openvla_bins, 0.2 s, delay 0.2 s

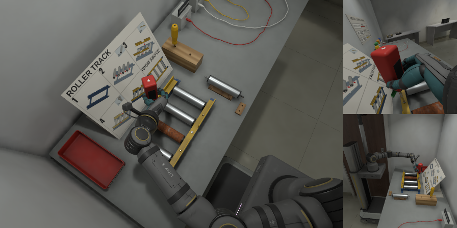R -67 -72 692, -36 -50 79, 90 -40 16, 37, tips 18 12 106, 20 61 106, 4 61 106. Base. Camera 813, 0 -35 -94

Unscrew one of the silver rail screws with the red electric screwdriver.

128 128 128 128 128 128 69 128 128 128 128 128 128 128 128 128 128 128 128
